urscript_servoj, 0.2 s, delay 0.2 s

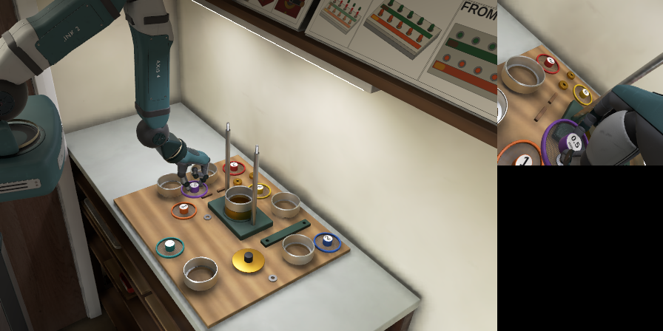R joints -15 52 132 -41 0, 457 119 114, -1 0 -100, 97 25 -1, 10, tips 16 28 124, 15 62 124, 7 45 63. Torso joints 876. Base. Camera 242 -935 928, 27 77 -57, 95 -31 3
servoj([-0.2543, 0.9054, 2.3069, -0.7099, 0.0052])
rq_move(228)
set_thumb([0.016, 0.028, 0.124])
set_index([0.015, 0.062, 0.124])
set_middle([0.007, 0.045, 0.063])
set_torso([0.876])
set_base([0.000, 0.000, 0.0000])

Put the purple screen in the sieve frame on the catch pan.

servoj([-0.1263, 0.8872, 2.0994, -0.4888, -0.0018])
rq_move(255)
set_thumb([0.017, 0.043, 0.119])
set_index([0.018, 0.048, 0.120])
set_middle([0.007, 0.044, 0.063])
set_base([0.000, 0.000, 0.0003])
